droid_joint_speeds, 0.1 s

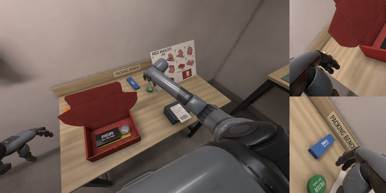R joints 24 38 -20 89 28 -65 7, 663 -318 100, 3 -20 -98, 97 25 -2, 80, tips 17 -2 124, 28 95 125, 6 95 125, -17 95 121. L joints -20 50 8 137 53 -69 0, 433 320 151, 0 1 -100, -90 43 0, 82, tips 16 2 123, 28 -95 125, 6 -96 125, -17 -96 121. Torso joints 702. Base. Head -24 50. Camera 121 -31 653, 59 -26 -77, -41 -91 0

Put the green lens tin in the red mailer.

[0.02, -0.02, -0.02, -0.06, -0.01, 0.04, -0.01, 0.17, 0.000, 0.000, 0.000, 0.000, 0.000, 0.000, 0.000, 0.000, 0.000, 0.000, 0.000, 0.000, 0.00, 0.00, 0.00, -0.01, 0.01, 0.00, -0.01, 0.15, 0.000, 0.000, 0.000, 0.000, 0.000, 0.000, 0.000, 0.000, 0.000, 0.000, 0.000, 0.000, 0.000, 0.000, 0.000, 0.00, 0.00, 0.00]
